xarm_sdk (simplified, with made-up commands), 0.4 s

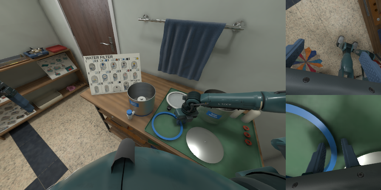R 380 -288 25, 1 -1 -100, -1 -100 1, 32. L 351 398 304, 1 0 -100, 18 -98 0, 110. Base. Head -8 45. Camera 110 -12 564, 70 -10 -70, -14 -99 0
right.set_servo_cartesian([380.3, -288.1, 24.9, 179.6, -0.4, -0.6])
right.set_gripper_position(243)
left.set_servo_cartesian([350.5, 398.2, 304.4, -179.8, -0.4, 10.3])
left.set_gripper_position(850)
base.move(0.0, 0.0, 0.0)
head.move(-8.0, 44.7)

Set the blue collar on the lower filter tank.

right.set_servo_cartesian([381.2, -288.2, 19.9, 179.6, -0.5, -0.7])
right.set_gripper_position(0)
left.set_servo_cartesian([350.6, 398.3, 304.2, -179.8, -0.4, 10.3])
